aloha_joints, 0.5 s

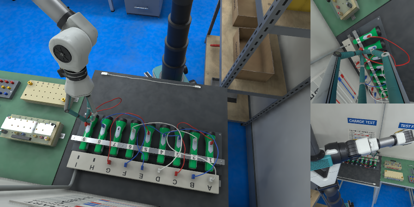R joints 39 102 -81 128 43 -51 -41, 359 -575 970, 25 -25 -93, 1 97 -26, 1, tips 0 -6 199, 7 4 200, -6 3 200. Torso joints 519. Base. Camera 668 -429 1594, -39 16 -91, 40 92 0
[0.679, 1.776, -1.415, 2.231, 0.742, -0.896, -0.708, 0.00, 0.000, -0.006, 0.199, 0.007, 0.004, 0.200, -0.006, 0.003, 0.200, 0.519, 0.000, 0.000, 0.000]

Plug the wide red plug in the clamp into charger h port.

[0.795, 1.494, -1.182, 1.715, 1.429, -1.046, -1.014, 0.00, 0.000, 0.001, 0.197, -0.005, -0.003, 0.195, 0.006, -0.003, 0.195, 0.519, 0.000, 0.000, 0.000]
